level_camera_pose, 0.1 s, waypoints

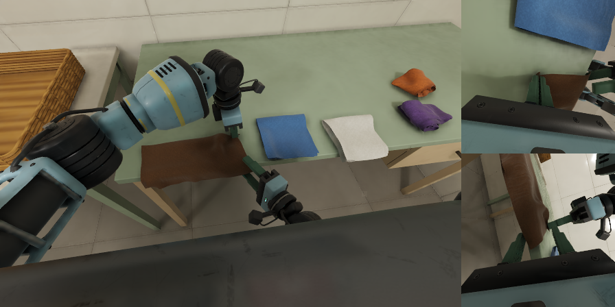R 47 476 248, -57 16 81, -1 -98 19, 54. L 11 459 361, 14 99 -4, 15 -6 -99, 2. Base. Head -8 58. Camera 1280, 0 85 53, 100 0 0
R512619312443516581499402519054 L503615340514599496515494401002 B500500500 E500500

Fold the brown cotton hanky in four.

R512617312442516580499402519050 L503615340515599496515493401000
